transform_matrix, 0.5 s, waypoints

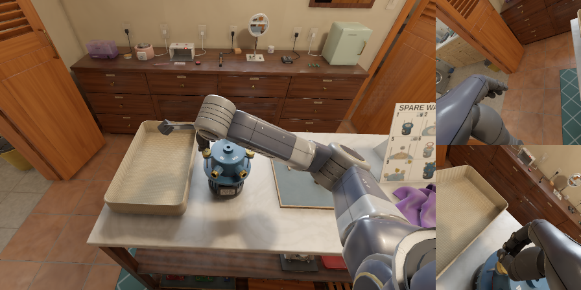R 525 -54 204, 1 0 -100, 100 -7 1, 0, tips 29 50 118, 23 53 124, 5 55 124, -10 43 56, -22 42 51. L 379 442 307, 0 0 -100, -94 -35 0, 96, tips 15 12 123, 21 -106 124, 4 -106 125, -13 -107 122, -28 -104 102. Base. Head -12 45. Camera 104 -2 643, 69 -15 -70, -21 -98 1
right matrix: 0.067 0.998 0.013 0.525 0.998 -0.067 0.005 -0.054 0.006 0.012 -1.000 0.204; gripper: 0.000; thumb: 0.029 0.050 0.118; index: 0.023 0.053 0.124; middle: 0.005 0.055 0.124; ring: -0.010 0.043 0.056; little: -0.022 0.042 0.051
left matrix: 0.347 -0.938 0.003 0.379 -0.938 -0.347 0.003 0.442 -0.002 -0.004 -1.000 0.307; gripper: 0.096; thumb: 0.015 0.012 0.123; index: 0.021 -0.106 0.124; middle: 0.004 -0.106 0.125; ring: -0.013 -0.107 0.122; little: -0.028 -0.104 0.102
base: 0.000 0.000 0.000
head: -0.208 0.787

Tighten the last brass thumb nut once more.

right matrix: 0.066 0.998 0.009 0.521 0.998 -0.066 0.001 -0.057 0.002 0.009 -1.000 0.204; thumb: 0.020 0.064 0.111; index: 0.020 0.038 0.118; middle: 0.005 0.039 0.117; little: -0.021 0.041 0.051
left matrix: 0.347 -0.938 0.004 0.378 -0.938 -0.347 0.004 0.441 -0.002 -0.005 -1.000 0.308
